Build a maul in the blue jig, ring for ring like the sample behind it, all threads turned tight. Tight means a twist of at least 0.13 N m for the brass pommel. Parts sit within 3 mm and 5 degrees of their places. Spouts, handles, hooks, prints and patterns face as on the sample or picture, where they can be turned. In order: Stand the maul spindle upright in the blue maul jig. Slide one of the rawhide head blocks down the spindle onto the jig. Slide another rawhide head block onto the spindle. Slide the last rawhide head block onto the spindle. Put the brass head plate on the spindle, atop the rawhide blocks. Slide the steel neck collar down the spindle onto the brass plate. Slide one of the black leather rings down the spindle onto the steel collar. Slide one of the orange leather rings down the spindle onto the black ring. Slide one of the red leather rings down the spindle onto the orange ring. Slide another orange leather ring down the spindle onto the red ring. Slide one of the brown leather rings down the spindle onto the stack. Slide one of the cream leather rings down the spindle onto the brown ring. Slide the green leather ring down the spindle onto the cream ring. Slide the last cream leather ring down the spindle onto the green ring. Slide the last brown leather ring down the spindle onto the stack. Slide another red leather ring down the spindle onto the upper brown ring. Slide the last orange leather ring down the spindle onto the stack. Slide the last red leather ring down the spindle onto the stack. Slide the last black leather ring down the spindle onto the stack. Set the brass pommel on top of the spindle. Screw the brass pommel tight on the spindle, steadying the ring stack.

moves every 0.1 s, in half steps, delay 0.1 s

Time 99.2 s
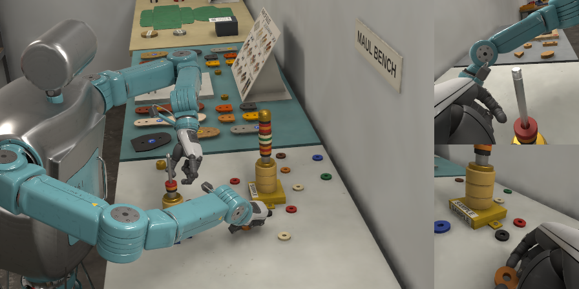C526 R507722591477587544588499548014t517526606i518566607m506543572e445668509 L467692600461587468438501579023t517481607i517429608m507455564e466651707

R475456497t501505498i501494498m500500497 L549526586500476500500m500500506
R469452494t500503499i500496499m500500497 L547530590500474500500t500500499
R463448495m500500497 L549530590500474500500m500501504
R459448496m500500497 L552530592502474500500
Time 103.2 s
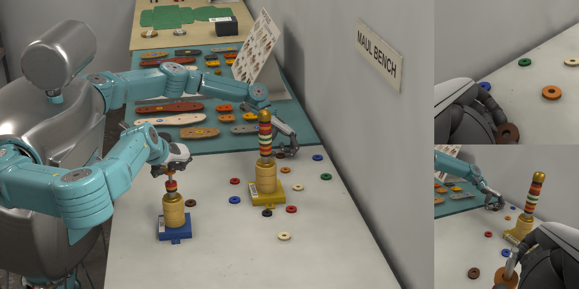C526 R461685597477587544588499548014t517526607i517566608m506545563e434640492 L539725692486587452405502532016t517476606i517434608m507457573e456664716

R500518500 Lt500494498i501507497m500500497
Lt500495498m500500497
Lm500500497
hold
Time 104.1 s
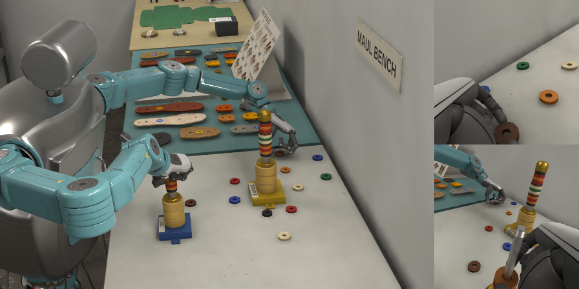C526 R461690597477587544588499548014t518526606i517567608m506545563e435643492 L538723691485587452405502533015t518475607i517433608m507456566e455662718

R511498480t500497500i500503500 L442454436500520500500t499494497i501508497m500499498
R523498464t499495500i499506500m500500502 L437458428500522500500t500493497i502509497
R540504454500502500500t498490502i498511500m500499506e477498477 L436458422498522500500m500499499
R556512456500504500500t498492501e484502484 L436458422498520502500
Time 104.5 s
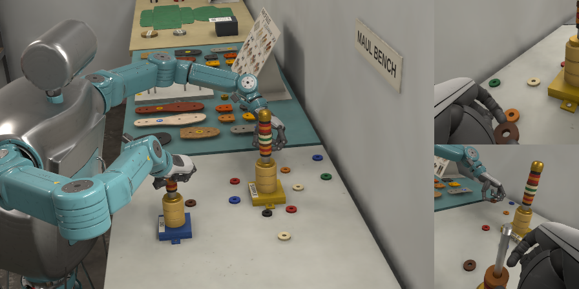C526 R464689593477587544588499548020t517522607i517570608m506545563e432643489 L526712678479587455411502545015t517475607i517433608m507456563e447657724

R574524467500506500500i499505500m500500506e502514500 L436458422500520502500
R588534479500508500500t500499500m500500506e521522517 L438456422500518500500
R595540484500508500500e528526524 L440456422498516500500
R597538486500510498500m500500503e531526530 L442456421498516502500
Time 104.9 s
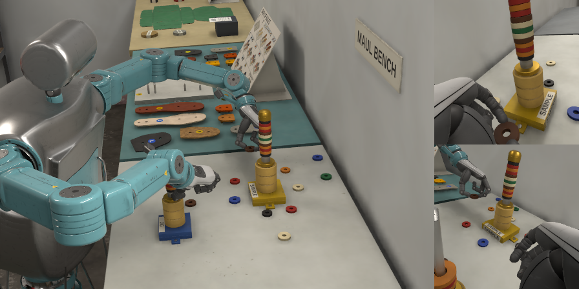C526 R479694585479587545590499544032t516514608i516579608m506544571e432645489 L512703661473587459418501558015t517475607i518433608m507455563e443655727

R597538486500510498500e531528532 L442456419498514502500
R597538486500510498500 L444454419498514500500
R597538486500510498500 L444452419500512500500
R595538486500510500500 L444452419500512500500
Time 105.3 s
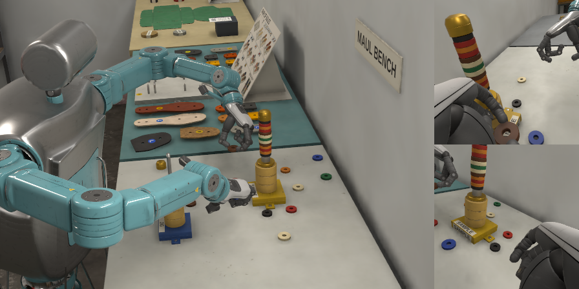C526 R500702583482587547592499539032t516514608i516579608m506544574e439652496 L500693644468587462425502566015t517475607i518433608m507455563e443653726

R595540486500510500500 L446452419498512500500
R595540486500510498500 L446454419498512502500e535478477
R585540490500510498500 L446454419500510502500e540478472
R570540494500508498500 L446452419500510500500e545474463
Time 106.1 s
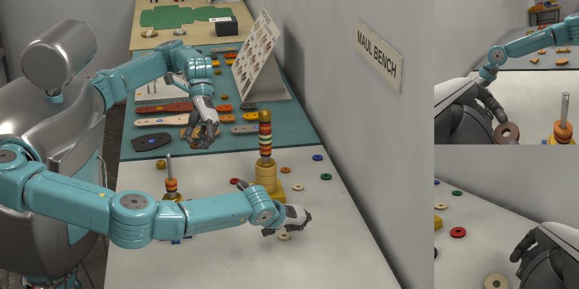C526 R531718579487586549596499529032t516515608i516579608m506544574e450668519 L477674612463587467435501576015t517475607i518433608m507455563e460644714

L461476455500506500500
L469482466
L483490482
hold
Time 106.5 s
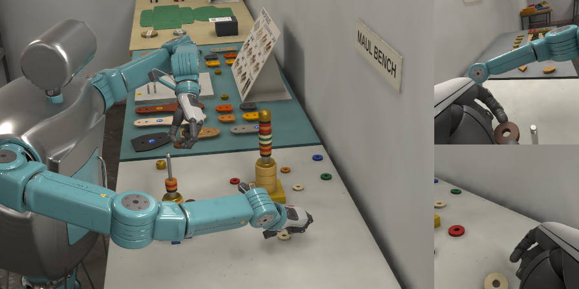C526 R532720579487587548596498529032t516515608i516579608m506544574e450668520 L467667599461587469439501579015t517475607i518433608m507455563e466640706

L500500500
hold
R498502500t500503498i500497499 L498500498
R499510504t501505498i501495499 L486502490e503490493
R497520510 L473502482e506484487
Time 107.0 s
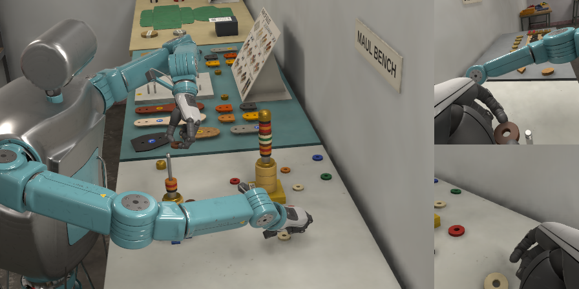C526 R532720579487587548596498528029t516516607i516577608m506544574e450668520 L466667598461587469439502579015t517475607i518433608m507455563e466639705

R496526513t501505500i501495500 L473502480
R495522511i500495500 L480502485
R497514507t500503500i500495500 L489506492
Rt500502500i501495500 L496512499
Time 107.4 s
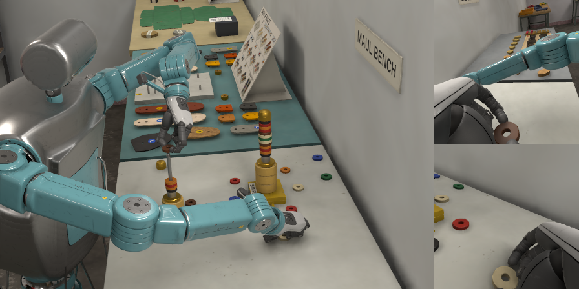C526 R531725582487587548596498529021t517521606i517571607m506544574e450671521 L461668595461587469439502579015t517475607i518433608m507455563e468637702

Ri501495500 L500518500
R500500500t500503500i500495500 L500524500
Rt500500499i500499500 L500536500
Rt500503499i500498499m500500499 L500550500
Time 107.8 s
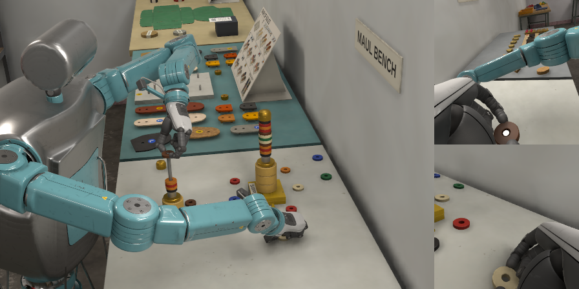C526 R531725582487587548596498528017t517523607i517567608m506544574e450671522 L461672594461587469439502579015t517475607i518433608m507455563e468638702

Rt500505498i501495497m500500497 L500562500
Rt500506498i501494497 L500568500
Rt500507498i501492497m500500497 L500554502e502524500
Rm500500497 L500534500e502510498
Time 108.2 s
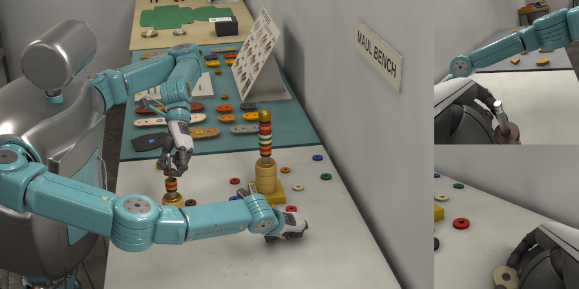C526 R531725582487587548596498528016t517524606i517567608m506544571e450671522 L461685594461587469439501579015t517475607i518433608m507455563e469645702

Rm500500497 L500516500
Rt500505498i501492497m500500497
Rm500500497
Rm500500497
Rm500500497 Lt501494498i501508497
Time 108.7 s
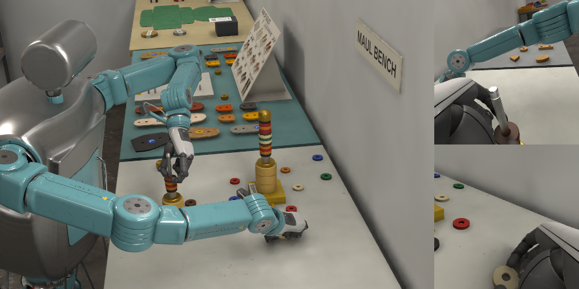C526 R531725582487587548596498528016t517525607i517567608m506544567e450671521 L461688595461587469439502579015t518475607i518433608m507455563e469646702

R498492500 Lt500498499i500503499
R496482501m500501498 L500498500t500501500i500499500
R492472501
R486468500e499468476 L502498500t499502500i500498500
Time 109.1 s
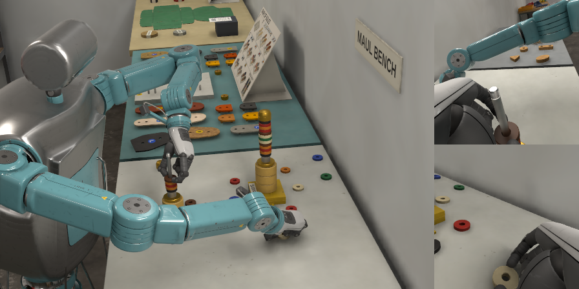C526 R530724582487587548596498529016t518525607i517567608m506544564e450670520 L461688595461587469439501579015t518475607i518433608m507455563e469646702

R476462501500500502500e495462466 L516498512t499503500i500498500
R468458501 L534498527t499505501i499495500m500500501
R456460502 L549500545500494500500t498509502i498490500m500501505
R450458503500500500500 L557502560500486500500t499507501m500501506
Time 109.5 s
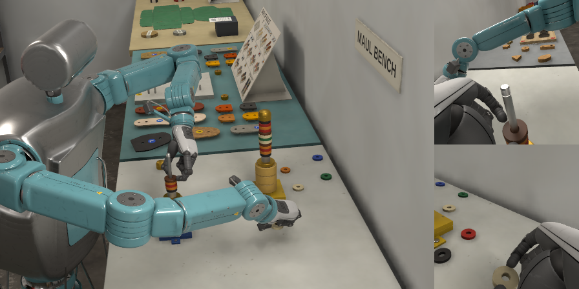C526 R526716582487587548596499528016t518525607i517567608m506545563e448663513 L464688597461587469439502579021t517478607i518430608m507455563e467646705

R446456504t499507497i501491497 L560506578500478500500m500500506
R446458504 L559510590500470500500i499498500m500500506
R446458504 L558512597500464500500m500500505
R446458502i502491496e479456469 L558510597500464500500
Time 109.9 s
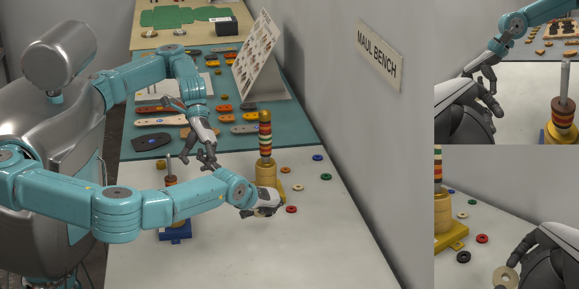C526 R515707583488587548596498528016t517525607i517567608m506545563e444654504 L477689613466586463428502569032t516485608i516421608m507456570e456649718

R446458502 L562512596502464500500
R448458503 L566514594502464500500
R448460503 L571516587500466500500m500500501
R446460504 L576518580500466500500
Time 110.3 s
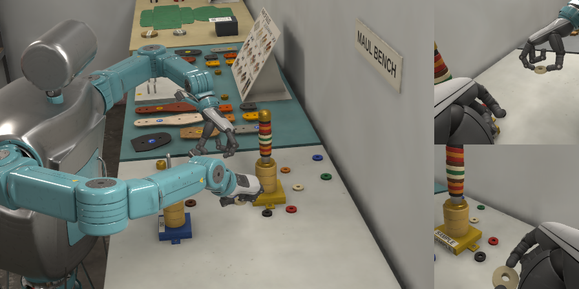C526 R503698583488587548596498528016t517525607i518567608m506545563e440646497 L491691633477587455412501547032t516485608i516421608m507456573e441652728

R446458502 L583522571502468500500
R448458501 L588524564502470500500
R448458503e477468483 L595528553500472500500e525496488
R446458504e476464485 L599530544500474500500
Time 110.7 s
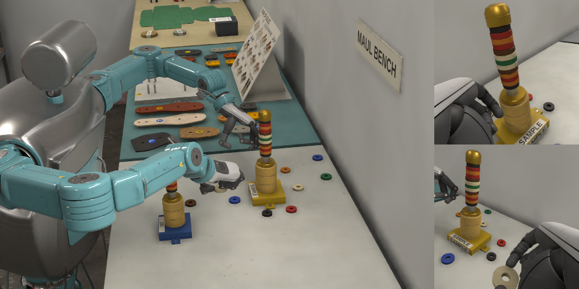C526 R492689584488587548596498528016t517525607i518567608m506545563e434640492 L509696649488587451403501525032t516485608i516421608m507456574e438653729

R446460504e476470485 L602530534502476498500
R446460504 L604534523502478498500
R448458505 L607536513500482498500
R449460507 L608536507500484500500
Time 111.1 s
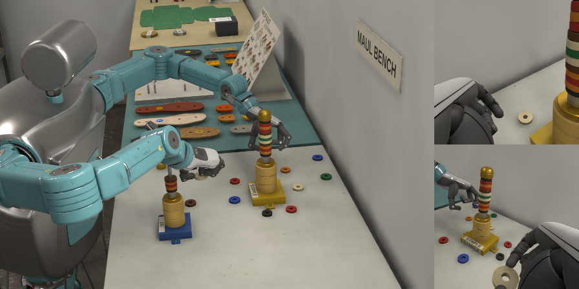C526 R480680584488587548596498528016t517525607i518567608m506545563e429634489 L531703657497587450400501508032t516485608i516421608m507456574e448653724

R453464509 L607538503502486500500
R457466510 L607538499502486498500
R463470511 L599538498500488498500
R468474515 L586540496500488498500
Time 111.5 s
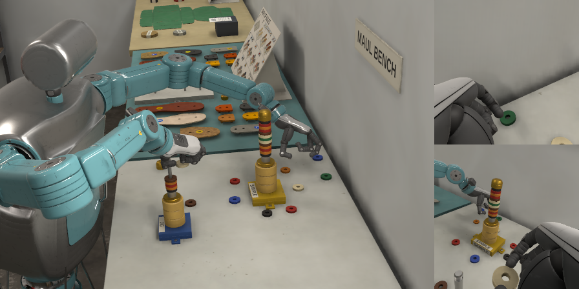C526 R470672586488587548596498528016t517525607i518567608m506545563e425629487 L554710658502587450400501497032t516485608i516421608m507456574e463657711

R476482518 L566540493
R484488516 L543538488502494498500
R492494511 L523526491
L507510495
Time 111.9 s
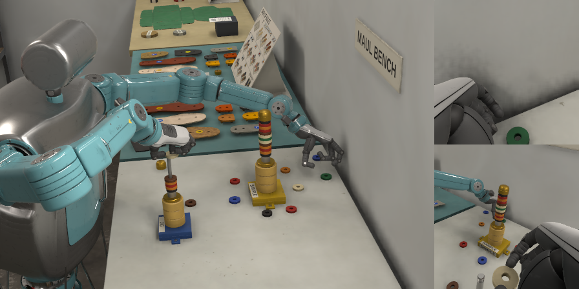C526 R464667589487587548596498528016t517525607i518567608m506545563e425626489 L568719657505587450400501491032t516485608i516421608m507456574e472664697

L504502497500500500500
R502500500
Li500498500
L502500500
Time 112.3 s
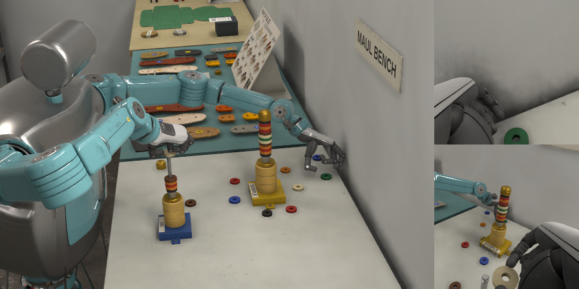C526 R464667590487587548596498528016t517525607i518567608m506545563e426625489 L569720657507587451401502490031t516485608i516423609m507456574e473665695

Li500497500
hold
R504502499 L502500498
Li500496500
Li499496500
R502500502
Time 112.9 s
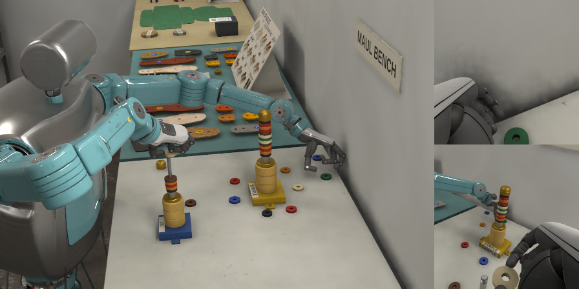C526 R464667590487587548596498528016t517525607i518567608m506545563e426626489 L569720657507587451401503490031t516485608i516422609m507456574e473665696

hold
R499500506e501490508 L504504497t500496499i500503499
R495500521 L503514492i501504499
R492502531 L504524485
R492502529 L504526483t501498499i501505500
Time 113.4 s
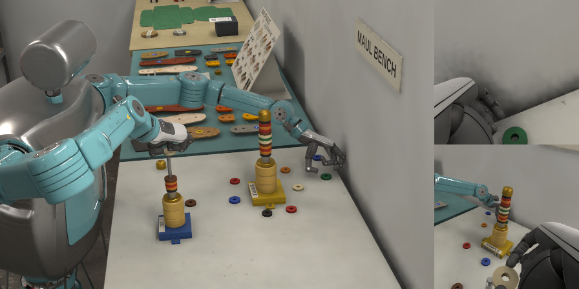C526 R463667592487587548596498528016t517525607i518567608m506545563e426624491 L569721656508587451401503490027t516483607i516424608m507456574e473665695

R493502519 L500520488t501496499i501505500
R497508508 Li501505500
R498514502 Lt500497500i500505500
R500518500 Lt500497500i500505500
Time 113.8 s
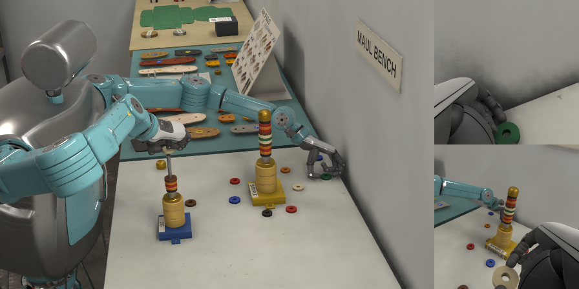C526 R462668596487587548596499528016t517525607i518567608m506545563e429623494 L569725654506587450400502490020t517479606i517431608m507456574e474668692

R500526500 L500502498t500496500i500505500
R500538500 Lt499500499i500501499
R500550500e512522500 Lt500497499i501503498m500500498
R502560500 Lt500494498i501506496m500500497
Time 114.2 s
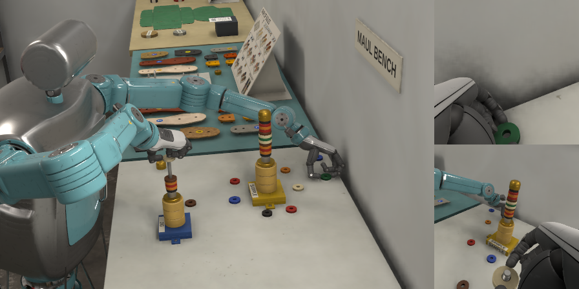C526 R462673596487587548596498528016t517525607i518567608m506545563e431626494 L569725654506587450400501491017t517477607i517434608m507456574e474668692

R502556500 Lt500493498i501507497m500500497
R500542500 Lt500493498i501509497m500500497
R500526500 Lm500500497
Lm500500497
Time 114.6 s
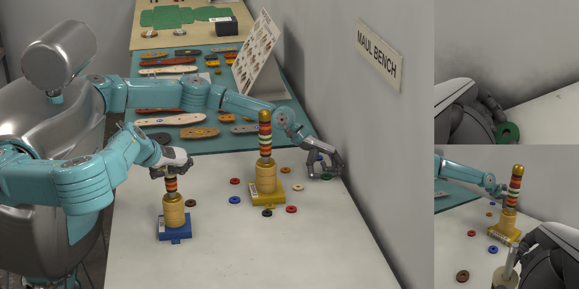C526 R462685596487587548596499528016t517525607i518567608m506545563e434633494 L569725654506587450400501491016t517476607i517433608m507456570e474668692

Li502510496m500500497
R500500500
Lm500500497
Rt501504498i501494498 L498494498
Rt500501500i500499500 L492476499500502502500m500500497e498476514
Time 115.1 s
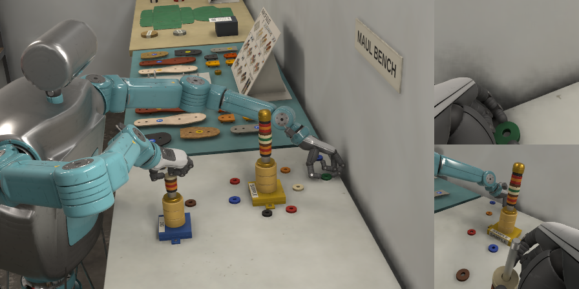C526 R462686596487587548596499528016t517525607i518567608m506545563e434634494 L569725654506587450400501491016t518476607i518433608m507456567e474668692

R502498500t500499500i500501500 L480456499498506500500t499495497i501507497
Rt499498500i500502500 L457444498498512500500t499498498i500505498m500499498
R503498493t499497500i500502500 L437444495500516500500
R508498473t499497500i499503500 L420442493500522500500t499497498i501507497
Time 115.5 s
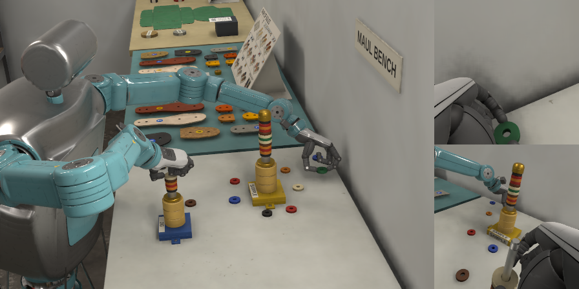C526 R462686596487587548596498528018t517524607i518568608m506545563e434634494 L564718654503586450400501495016t517475607i517433608m507456564e471662699

R515502449t499493500i499508500m500499503 L410444491500524500500t499496498
R523510432t499492501i498510500m500499507e451504455 L408442489500526500500t500495498i502508497
R529522421t500495501i499507500m500498507 L406442489500526500500t500494497i502509496e451474552
R532538413498500502500m500500506 L406444491498526502500t500493497i502510496e450476546
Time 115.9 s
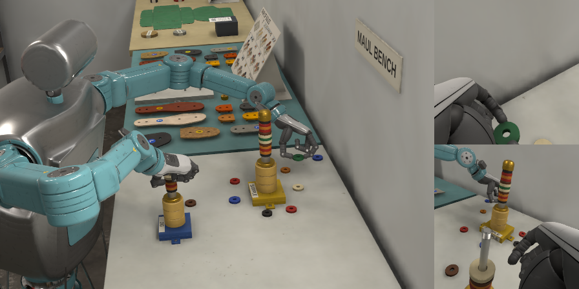C526 R465687587487587548596498528028t516517607i517576608m506544566e427635487 L546706652496587450401501511016t517476607i517433608m507455563e461656713

R536550410m500500505 L406444491498526502500i501510496
R536554410 L408442491498526500500
R533548419 L407444489500526500500
R525538436 L407442489500526502500
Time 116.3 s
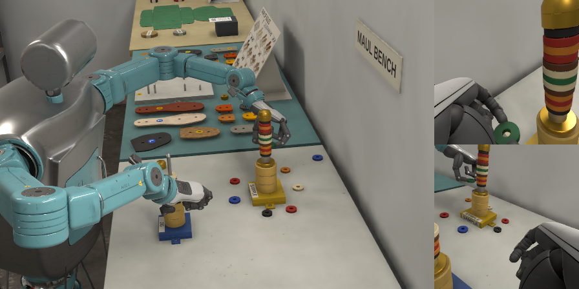C526 R472696568486587548596500528031t516515608i516579608m506543573e416640478 L526694650487586452404502529016t517475607i517433608m507455563e450652723

R518524457 L407442485498528502500
R509512480 L406444479498528502500
L409448471500528500500
L412450462500528500500
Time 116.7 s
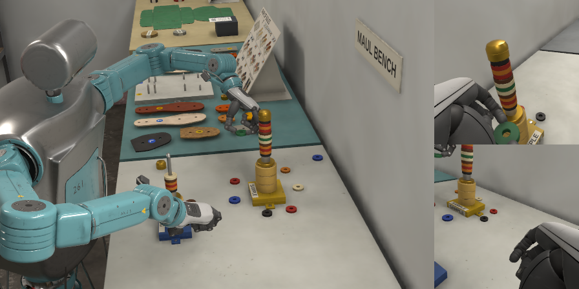C526 R476702558486587548596500528031t516515608i516579608m506543574e412643475 L505682647478586455411501547016t517475607i517433608m507455563e441650728

L416454449500526502500
L422460436498526502500
R500500500500500502500 L430466423498526500500
L441474414500524500500e551476473
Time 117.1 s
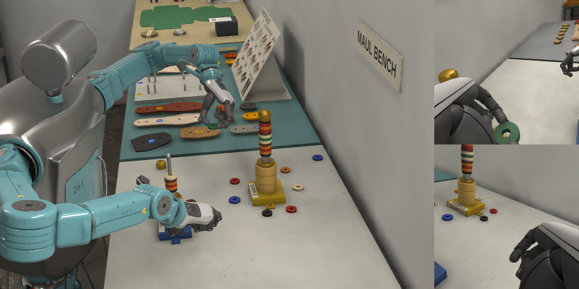C526 R476702558486587548596500528031t516515608i516579608m506543574e413643475 L487672637470587460422501562016t517475607i517433608m507455563e441649728

L450482404500520502500
L459488399498518502500
L465492400498516500500
L467494410498514500500
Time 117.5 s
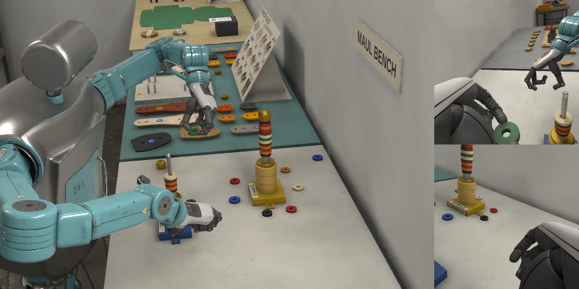C526 R476702558485587548596501528031t516515608i516579608m506543574e413643475 L475668617463586466433501574016t517475607i517433608m507455563e454644719

L469494426498510500500t499495497i501507497e547474445
L470494446500506500500t499498498i501505498
L475492465
L488496484m500500501
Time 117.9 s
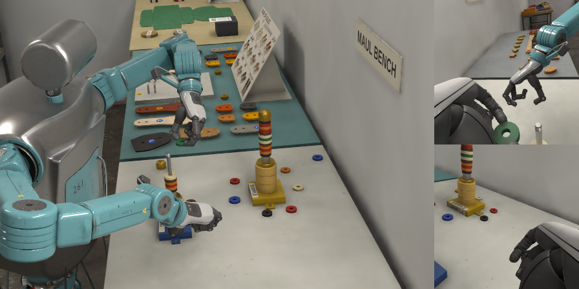C526 R476702558485587548596501528031t516515608i516579608m506543574e413643476 L469667602461586468439501579016t517475607i517433608m507455563e464638707

R500500500 L497498494498500500500i501506498
L500500500
hold
hold
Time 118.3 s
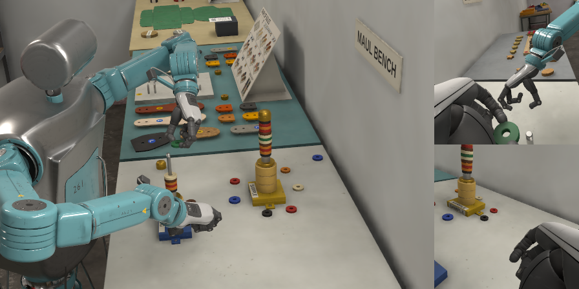C526 R476702558485587548596501528031t516515608i516579608m506543574e413643476 L467666599460586468439501579016t517475607i517433608m507455564e466638705

hold
R498500500
hold
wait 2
L486502490
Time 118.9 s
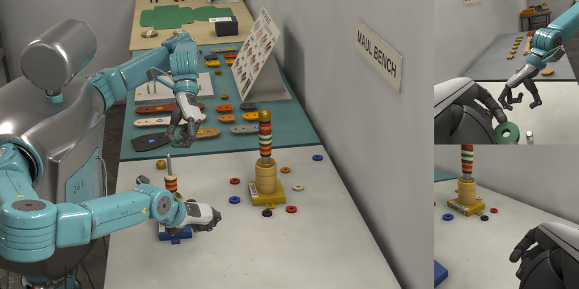C526 R476702558485587548596501528031t516515608i516579608m506543574e412643475 L467666599460586468439501579016t517475607i517433608m507455564e466638706

L473502480
L471502478
L478504485
L489508494
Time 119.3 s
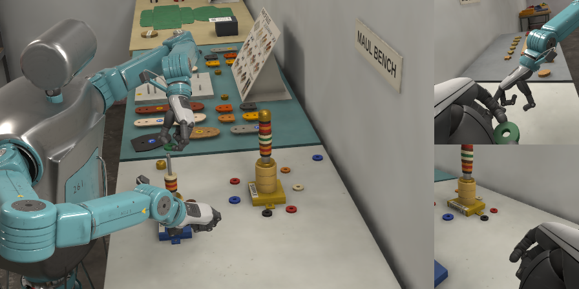C526 R476702558485587548596500528031t516515608i516579608m506543574e412643475 L462667595461586468439501579016t517475607i517433608m507455564e467636703

L495512497
L500518498
L500526500
L500548502
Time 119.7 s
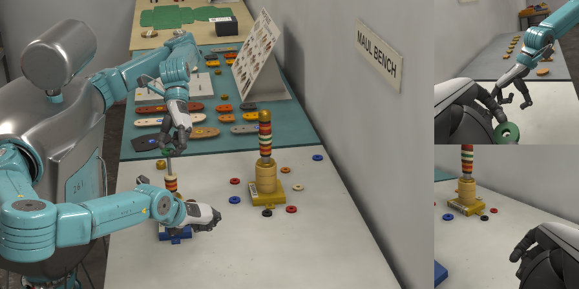C526 R476702558485587548596501528031t516515608i516579608m506543574e413643475 L461670594460586468439501579016t517475607i517433608m507455564e468637702

L500566500
L500562500e504524499
L500546500e502516502
L500524500
